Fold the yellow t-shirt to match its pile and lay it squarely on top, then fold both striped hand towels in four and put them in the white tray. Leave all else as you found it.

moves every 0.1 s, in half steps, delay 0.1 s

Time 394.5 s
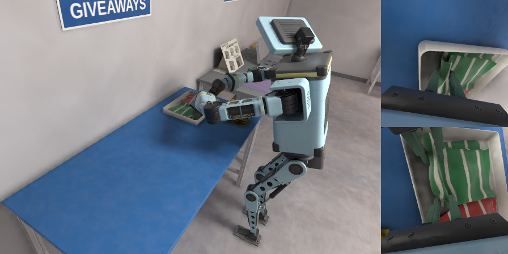C534 R536719631455589494420462546023e631655661 L524717611482589542420462546023e541652512

R508492494495500493500 L508490497495500493500
R507492495495500493500 L507492495495500493500
R508492497497500495500 L508492497497500495500
R508492497498500493503 L507492495497500495503
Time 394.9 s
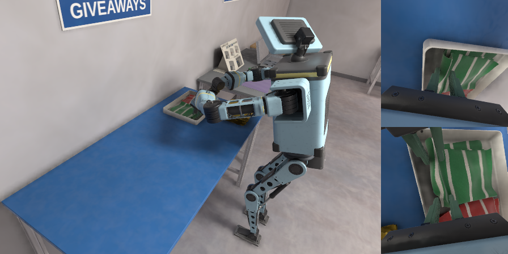C534 R537717630459591492418467547023e631654662 L526715610486591540418467547023e541651512

R508492494498500493500 L508490497497500495500
R508492494497500495500 L508490497497500495500
R510492495495500493500 L510492495497500492500
R508492497497500495500 L508492494
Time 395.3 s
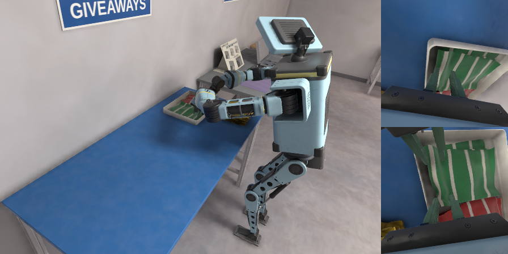C534 R539715629462592490417471547026e631653662 L527714609489592538417471547026e540650512

R507492495497500495500 L508494494497500495500
R508492494 L508494497497500495500
R508492497497500497500 L508492497e496488502
R508494497498500496500 L508492494497500497500
